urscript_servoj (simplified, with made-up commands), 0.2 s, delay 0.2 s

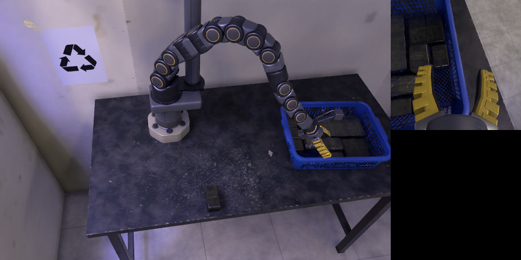R joints -53 16 -6 26 147 7 32, 275 495 150, 24 67 -70, 93 -36 -3, 59. Camera 844 -27 993, -63 10 -77, 15 99 1
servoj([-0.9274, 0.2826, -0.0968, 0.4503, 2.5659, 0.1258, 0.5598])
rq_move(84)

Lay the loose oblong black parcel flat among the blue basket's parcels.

servoj([-0.7893, 0.2516, -0.1108, 0.4964, 2.6903, 0.1223, 0.5632])
rq_move(88)
